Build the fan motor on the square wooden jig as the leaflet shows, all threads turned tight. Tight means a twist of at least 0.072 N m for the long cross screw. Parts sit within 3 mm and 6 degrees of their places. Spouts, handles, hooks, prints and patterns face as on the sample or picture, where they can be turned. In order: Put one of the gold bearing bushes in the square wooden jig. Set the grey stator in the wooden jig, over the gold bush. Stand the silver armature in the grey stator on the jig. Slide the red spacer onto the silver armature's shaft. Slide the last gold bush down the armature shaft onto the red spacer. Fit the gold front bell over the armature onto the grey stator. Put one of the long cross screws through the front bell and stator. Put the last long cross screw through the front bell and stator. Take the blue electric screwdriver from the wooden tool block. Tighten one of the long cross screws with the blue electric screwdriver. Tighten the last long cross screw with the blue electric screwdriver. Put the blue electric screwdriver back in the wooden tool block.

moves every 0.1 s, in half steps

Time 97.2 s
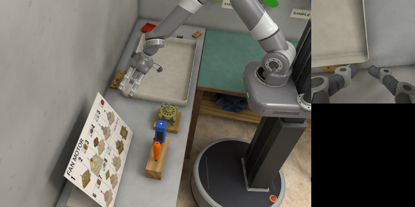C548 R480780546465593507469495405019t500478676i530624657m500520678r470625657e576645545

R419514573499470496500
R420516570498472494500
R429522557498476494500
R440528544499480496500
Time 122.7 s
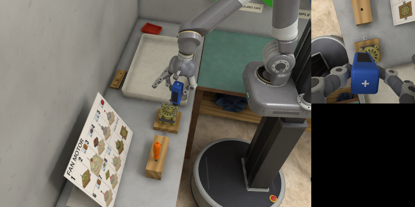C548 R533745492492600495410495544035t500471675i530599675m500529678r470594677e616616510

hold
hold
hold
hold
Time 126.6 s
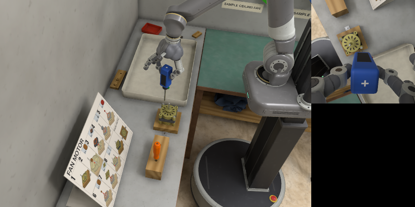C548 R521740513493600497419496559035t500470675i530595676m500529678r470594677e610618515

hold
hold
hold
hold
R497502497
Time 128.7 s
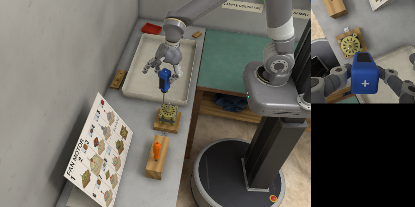C548 R520744511492600497419495559035t500470675i530595676m500529678r470594677e607619515

hold
hold
hold
R500508500
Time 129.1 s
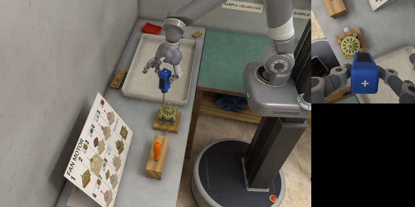C548 R520744511492600497419495559035t500470675i530595676m500529678r470594677e607619515

hold
hold
hold
R502508501
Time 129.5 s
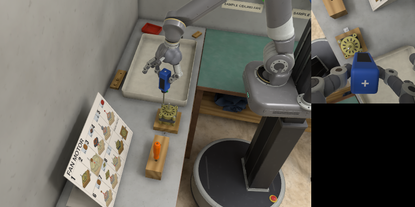C548 R520744511492600497419495559035t500470675i530595676m500529678r470594677e607619515

hold
hold
R500510500
hold
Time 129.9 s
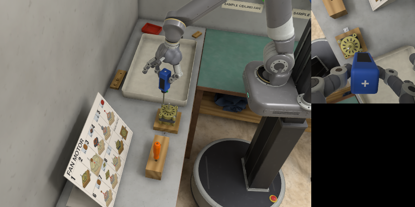C548 R520744511492600497419495559035t500471675i530595676m500529678r470594677e607619515

hold
hold
hold
R502510499
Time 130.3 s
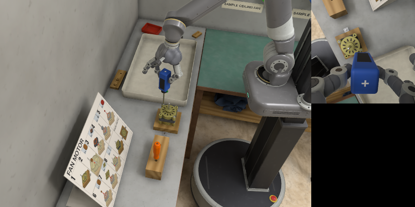C548 R520744511492600497419495559035t500471675i530595676m500529678r470594677e607619515

hold
hold
R501510502
hold
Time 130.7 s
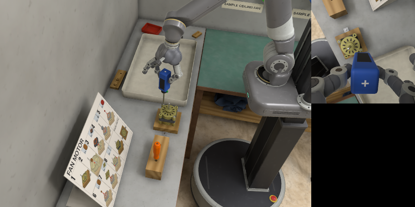C548 R520745511492600497419495559035t500471675i530595676m500529678r470594677e607619515

hold
R502510499
hold
hold
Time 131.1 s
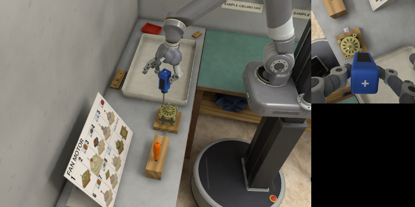C548 R520745511492600497419495559035t500470675i530595676m500529678r470594677e606619515

hold
hold
hold
hold
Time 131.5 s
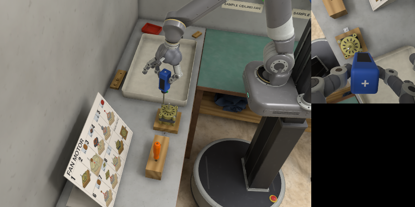C548 R520745511492600497419495559035t500470675i530595676m500529678r470594677e606619515

hold
hold
hold
hold
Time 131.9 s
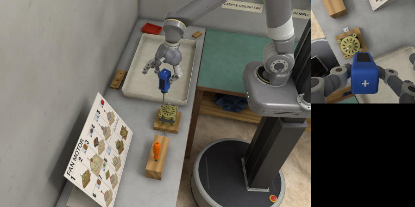C548 R520745511492600497419495558035t500471675i530595676m500529678r470594677e606619515

hold
hold
hold
R502502499
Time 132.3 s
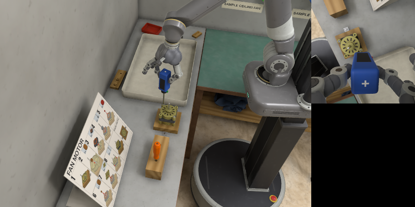C548 R520745511492600497418495557035t500471675i530595676m500529678r470594677e606619515

R502496499
R502494499500496500500
R502492499500490500500
R500492500500494500500
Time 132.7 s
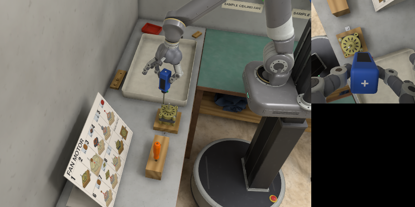C548 R520744511493600496415496553035t500470675i530595676m500528678r470594677e607619515

hold
hold
hold
R501484498
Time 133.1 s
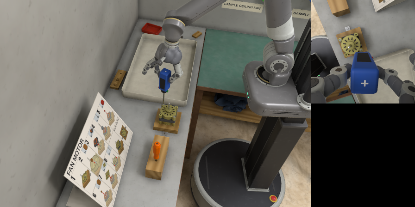C548 R520744511493600496415496553035t500470675i530595676m500528678r470594677e607619515

R501470496
R499466488500498500500
R495466476500496500500
R491468453500494500500
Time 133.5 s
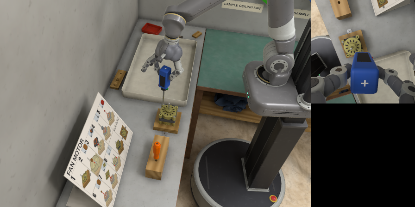C548 R519736507493600496414496552035t500470675i530595676m500528678r470594677e610618514

R490472426500490500500
R490484405501488502500
R494498396500486500500e480506489
R497506393500486500500
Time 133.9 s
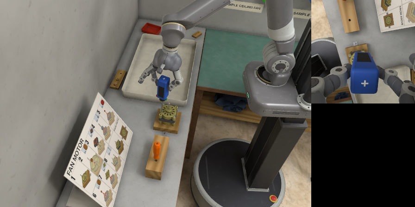C548 R517734486493600496410495543035t500470675i530595676m500528678r470594677e608619511

R497514395498486501500
R500522396498486501500
R501528400500488500500
R500534417500490500500
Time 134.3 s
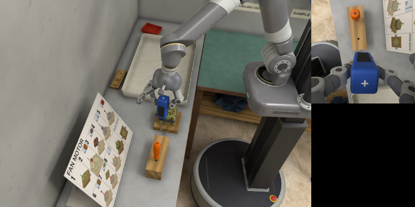C548 R517740463494600496406495534035t500470675i530595676m500528678r470594677e599622506

R500538442498492501500
R502534468498494501500
R501528489
R499514498
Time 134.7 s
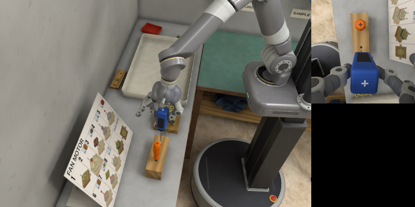C548 R517748457494600495405496531035t500470675i530595676m500528678r470594677e593625503

hold
hold
hold
R499502496
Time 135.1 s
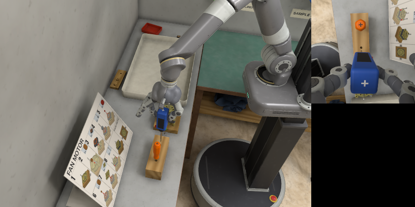C548 R517748456494600495405496531035t500470675i530595676m500528678r470594677e593625503

R498506492
R500508492
R500508494
R499508496
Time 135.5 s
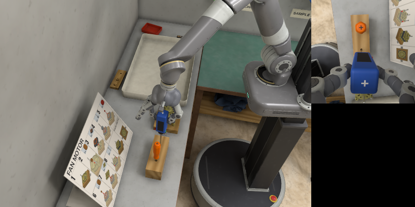C548 R517750455494600495405496530035t500470675i530595676m500528678r470594677e591626502

R499510498
R500512500
R501512502
R500514500
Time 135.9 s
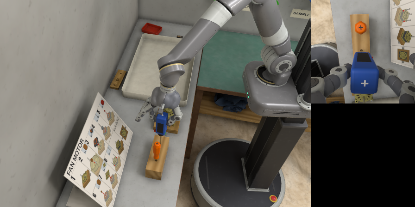C548 R516753454494600495405496531035t500470675i530595676m500528678r470594677e590627501

R500518500
R500528500
R502538499
R502540499
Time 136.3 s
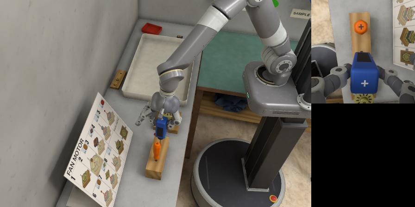C548 R516761454494600495405496531035t500470675i530595676m500528678r470594677e586629500

R500538500
R501530502
R502518501
R502508501
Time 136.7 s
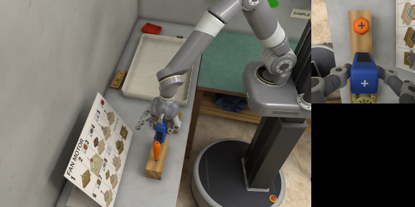C548 R517767454494600495405496531035t500470675i530595676m500528678r470594677e583632499

hold
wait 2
R500498500t500514496m500476491
Rt500500501m500499500
Rt500499500m500501500
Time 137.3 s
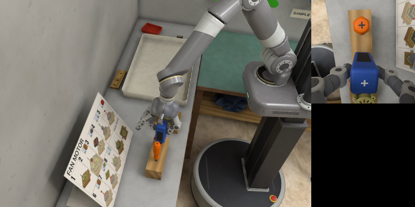C548 R517767454494600495405496531036t500469676i530595676m500529678r470594677e582632499

Rt500498500m500502500
Rt500497499m500503499
Rt500492499i500508496m500507499r500509496
Rt500488500i500517491m500512500r500517491
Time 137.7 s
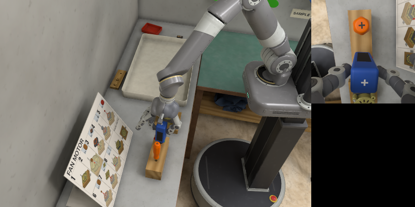C548 R516767454494600495405496531045t500465676i530596676m500533678r470596676e582632499

Ri500520488m500509500r500517490
Ri500516489r500515490
Ri500513490m500502500r500513490
Ri500510492r500512491
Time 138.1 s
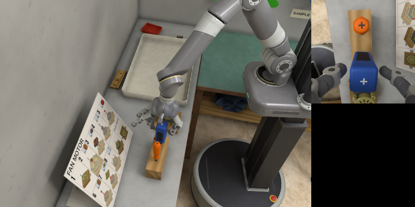C548 R517767454494600495405496531063t500456676i530618663m500542678r470616664e582632499

Rr500508493
hold
Rr500502498
Ri500501499
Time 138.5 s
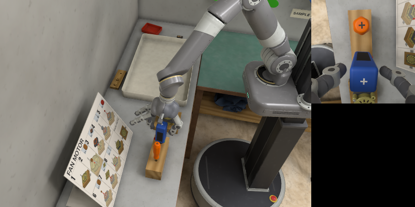C548 R517767454494600495405496531064t500455676i530624657m500542678r470625657e582632499

hold
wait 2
R500488500
R500470500
R500452500
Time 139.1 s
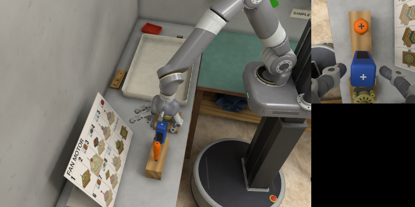C548 R517762454494600495405496531064t500455676i530625657m500542678r470625657e584631500

R500442500
R502440501
R507442504498500501500
R524446512494500502500
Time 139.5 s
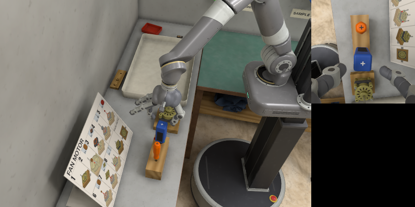C548 R518749455493599493405495531064t500455676i530625657m500542678r470625657e592626502

R546450522488500503500
R554456529487498504500
R553468527488498503500
R543482521490500501500
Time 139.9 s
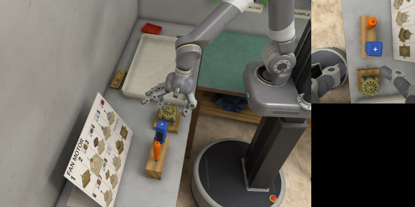C548 R529741460489598484405495530064t500455676i530625657m500542678r470625657e609618507

R531490514494500500500
R517494510496500499500
hold
hold
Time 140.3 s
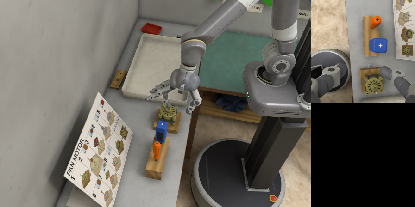C548 R532740462489598481405495531064t500455676i530625657m500543678r470625657e615616508

hold
hold
hold
hold
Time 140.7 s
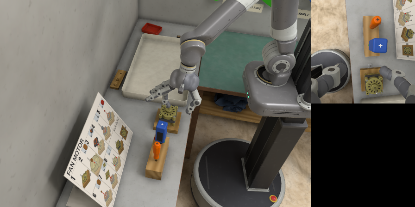C548 R532740462490598481405496531064t500455676i530625657m500543678r470625657e615617508

hold
hold
hold
hold
